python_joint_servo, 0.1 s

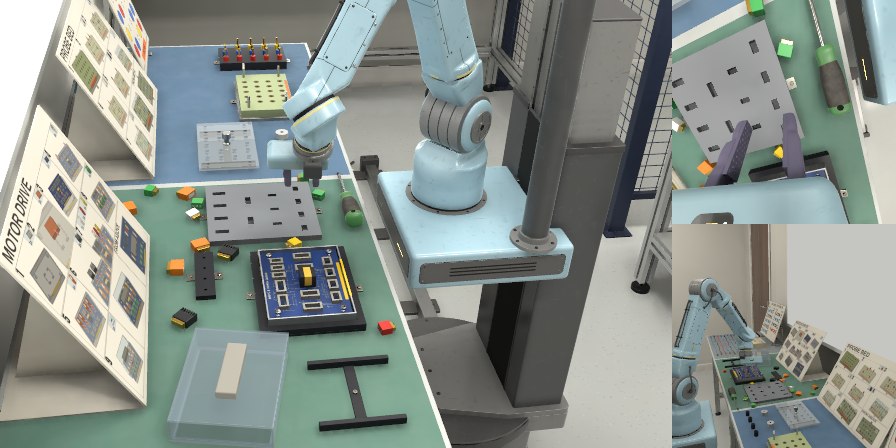R joints -39 18 -4 126 -37 64 -51, 362 143 91, -6 -40 -92, -99 15 0, 38. Torso joints 420. Base. Camera 562 1447 852, -16 -82 -54, -99 16 4
arm.servo_j([-0.675, 0.311, -0.077, 2.198, -0.641, 1.115, -0.887])
arm.gripper.move(0.038)
torso.move(0.420)
base.move(0.000, 0.000, 0.000)

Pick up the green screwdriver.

arm.servo_j([-0.875, 0.390, -0.050, 2.270, -0.823, 1.304, -0.713])
arm.gripper.move(0.040)
